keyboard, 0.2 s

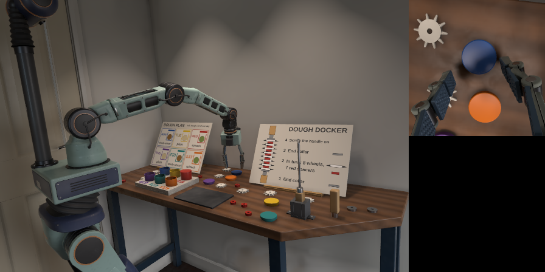R 123 412 1449, 6 98 19, 95 0 -30, 70. Base. Camera 472, -1 17 99, 100 8 0

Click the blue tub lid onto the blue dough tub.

> d10 f6 w4
